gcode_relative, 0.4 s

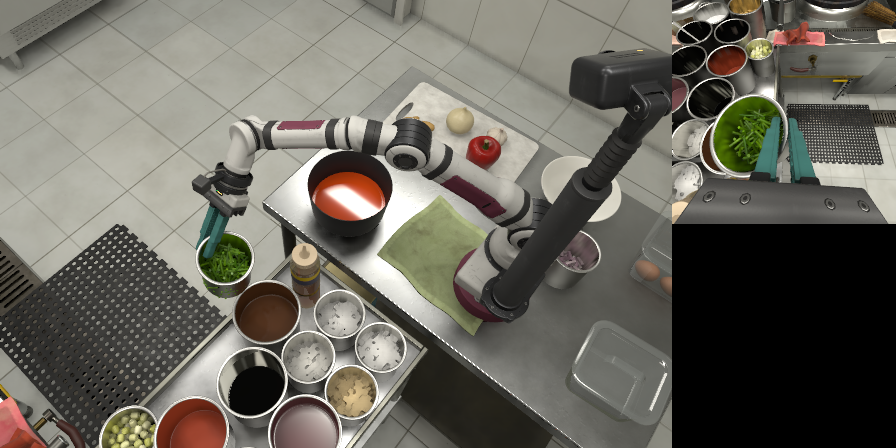R 455 411 216, -5 65 -75, 99 -4 -10, 11. Camera -35 636 1156, 31 -40 -86, -76 -65 3

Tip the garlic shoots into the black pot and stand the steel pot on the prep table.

G91 G1 X21.5 Y-90.8 Z10.5 A-1.1 B-10.2 C11.8 S0.0
